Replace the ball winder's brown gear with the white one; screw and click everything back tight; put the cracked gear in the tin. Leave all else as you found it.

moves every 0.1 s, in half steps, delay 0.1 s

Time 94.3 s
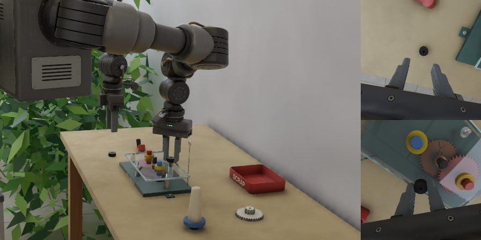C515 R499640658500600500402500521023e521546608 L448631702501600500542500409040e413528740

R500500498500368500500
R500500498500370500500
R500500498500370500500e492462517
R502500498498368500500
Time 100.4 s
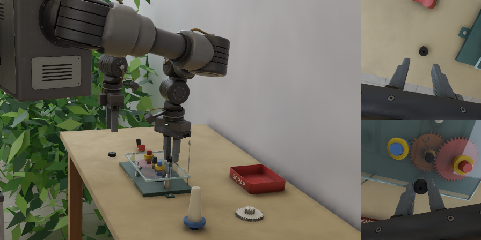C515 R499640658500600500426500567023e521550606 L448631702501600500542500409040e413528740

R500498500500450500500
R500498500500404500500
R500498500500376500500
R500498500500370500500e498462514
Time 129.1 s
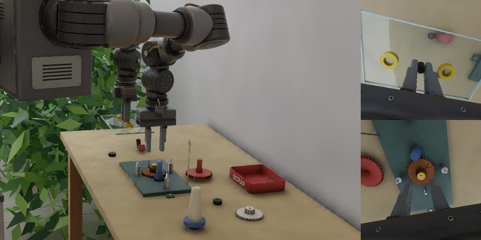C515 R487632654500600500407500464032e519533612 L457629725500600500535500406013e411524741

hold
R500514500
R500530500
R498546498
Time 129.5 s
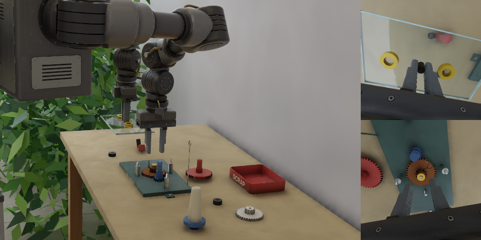C515 R487634654500600500407500464032e519534612 L457629725500600500535500406013e411524741

R498550498
R500546500
R500534500
R500518500
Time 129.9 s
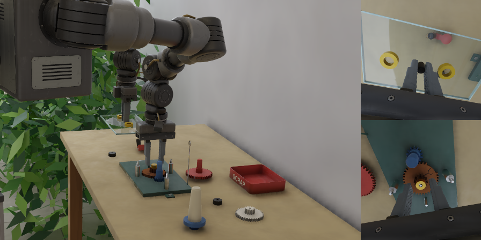C515 R487643654500600500407500464032e518541612 L457629725500600500535500406013e411524741

hold
hold
R500500498500500500468
hold
hold
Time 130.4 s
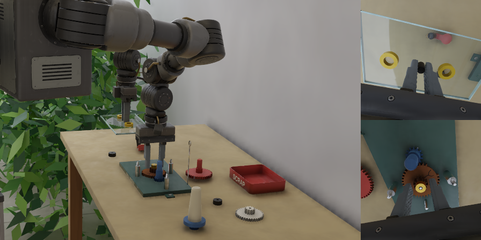C515 R487645654500600500407500464029e517543612 L457629725500600500535500406013e411524741

R500498500
hold
hold
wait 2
R500478500
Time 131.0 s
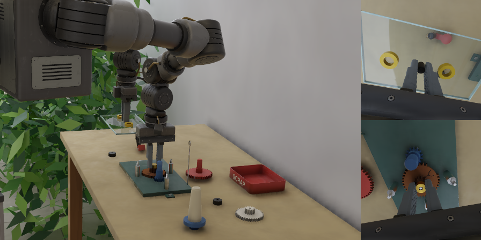C515 R487644654500600500407500464017e517543612 L457629725500600500535500406013e411524741

R500456500
R500434498e510448499
R500428488e515442494
R502444460
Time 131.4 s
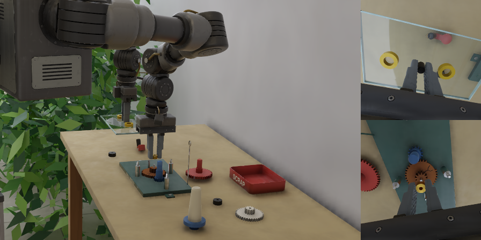C515 R487633653500600500407500464017e520534612 L457629725500600500535500406013e411524741

R506472428
R508504398
R511526380
R508540370e549532426
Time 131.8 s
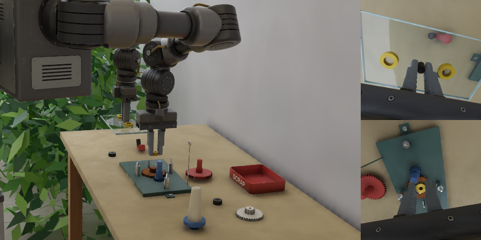C515 R488632636500600500407500464017e529534601 L457629725500600500535500406013e410524741

R508546368e545538422
R508554374e537546422
R507560390
R505562418
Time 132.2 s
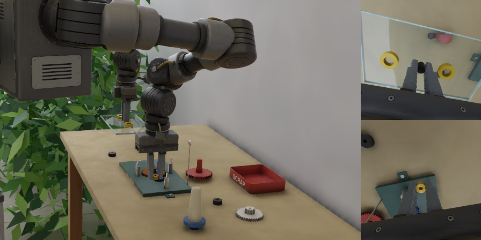C515 R490642611500600500407500464017e536542585 L457629725500600500535500406013e411524741

R503556450
R501544480
R499534494
R500518500
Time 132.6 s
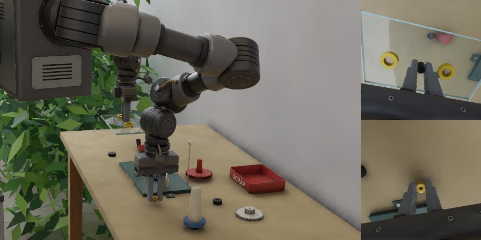C515 R490652605500600500407500464017e537551579 L457629725500600500535500406013e411524741

R500506500500500500515
hold
hold
hold
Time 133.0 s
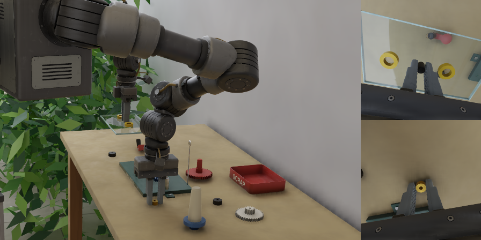C515 R490653605500600500407500464032e537552579 L457629725500600500535500406013e411524741

hold
hold
R500482500
R500462500
R500444502
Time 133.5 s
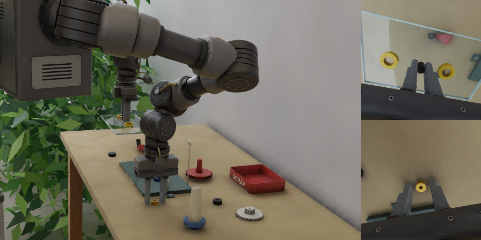C515 R490652605500600500407500464032e537551579 L457629725500600500535500406013e411524741

R499438510500504500508
R497440538500512500500e494442540
R494448570500522500500
R492460600498530500500
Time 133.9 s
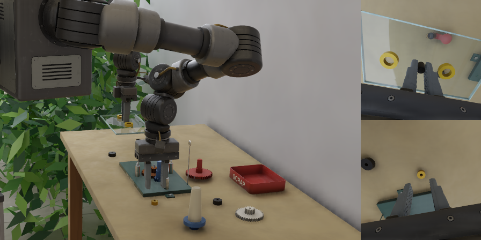C515 R490639609500600500405500469040e537539586 L457629725500600500535500406013e411524741

R490468618498536500500
R490472626500538500500
R490474626500540500500
R492478618502538500500
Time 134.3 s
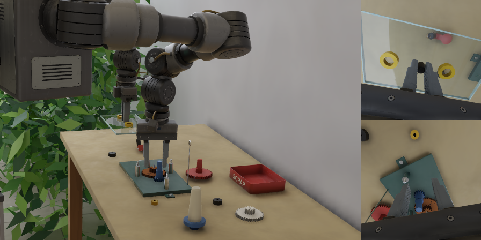C515 R489633629500600499401500490040e531535597 L457629725500600500535500406013e411524741

R491484608502534500500e451492562
R493500582502524500500e459500549
R495516554502516500500
R499528524
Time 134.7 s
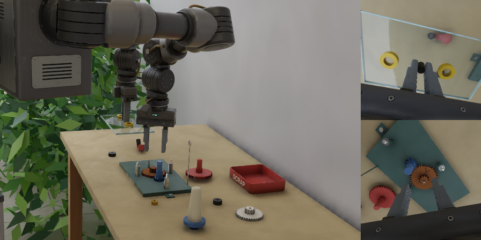C515 R487631652499600500401500514040e521535610 L457629725500600500535500406013e411524741

R501526508
R502518498500500498500
hold
hold
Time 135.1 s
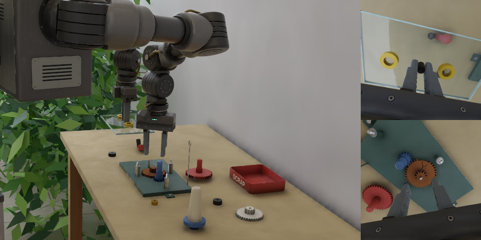C515 R487635654500600500401500516040e519537611 L457629725500600500535500406013e410524741

hold
R498516500
R498532500
R498548498
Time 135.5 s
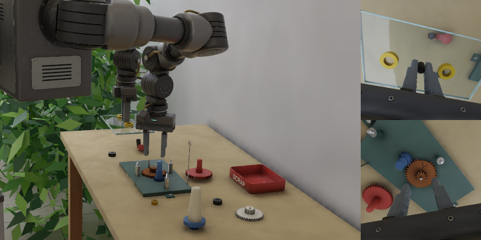C515 R487637654500600500401500516040e519540612 L457629725500600500535500406013e411524741

R500552500
R500546500
R500534500
hold
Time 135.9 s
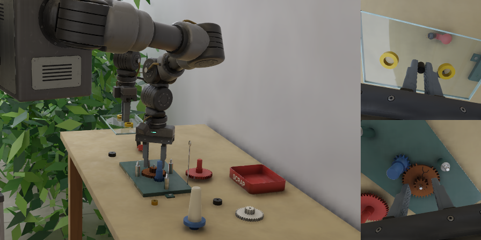C515 R487646654500600500401500516040e517546612 L457629725500600500535500406013e411524741

R500506498
hold
R500500498500500500460
hold
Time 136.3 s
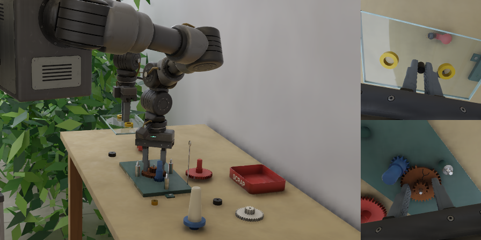C515 R487648654500600500401500516040e517547612 L457629725500600500535500406013e411524741

hold
hold
hold
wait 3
R498478500
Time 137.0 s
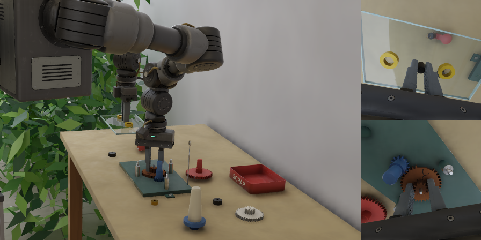C515 R487648654500600500401500516026e517547611 L457629725500600500535500406013e411524741

R498452500e510462499
R500422500e514440500
R500406500e517428496
R500396500e515426496
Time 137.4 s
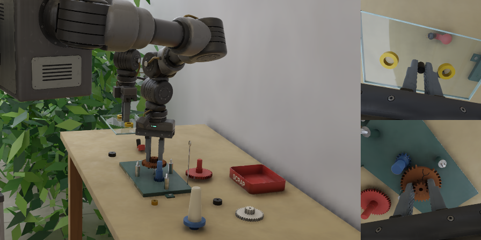C515 R487635654500600500401500516026e519537611 L457629725500600500535500406013e411524741

R500394498e513424492 Le500500500
R505398497e511414491
R515404494e508402487
R547422484e523418467
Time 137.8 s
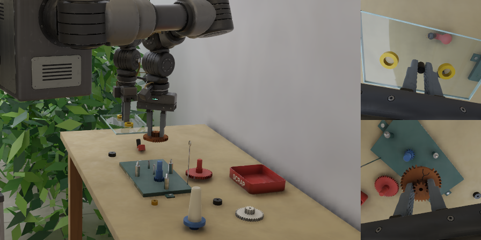C515 R488615653500600500401500516026e522520610 L457629725500600500535500406013e410524741

R583442473e543444441
R612468461500500502500e555468423
R629490455
R636504454
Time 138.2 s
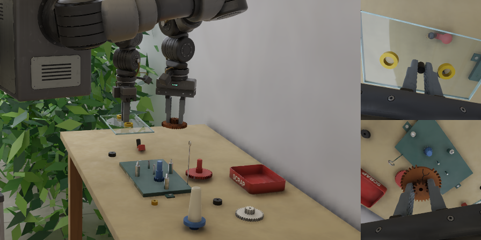C515 R507607647499600500401500516026e531512596 L457629725500600500535500406013e410524741

R633516456
R619536460
R596558467
R559588480
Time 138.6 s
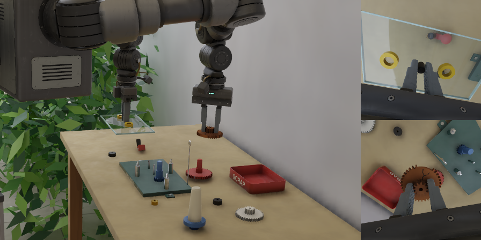C515 R529612640499600500401499516026e537515586 L457629725500600500535500406013e410524741

R525610491
R504626499
R498630502
R496610501
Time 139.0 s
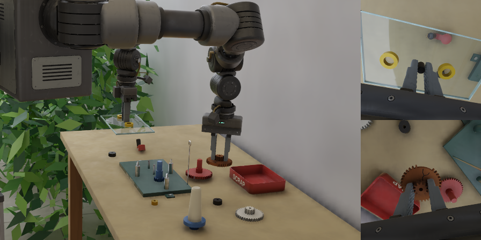C515 R535637638499600500401499516026e537534587 L457629725500600500535500406013e410524741

R496586499e484556516
R498556502e488538512
R496538499e491524509
R498518500e495512503
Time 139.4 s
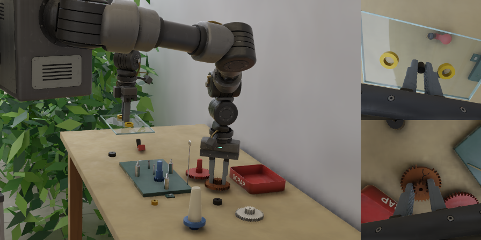C515 R534650638500600500401500516026e534543589 L457629725500600500535500406013e410524741

R498506502500500500515e497504504
hold
R498500500
hold
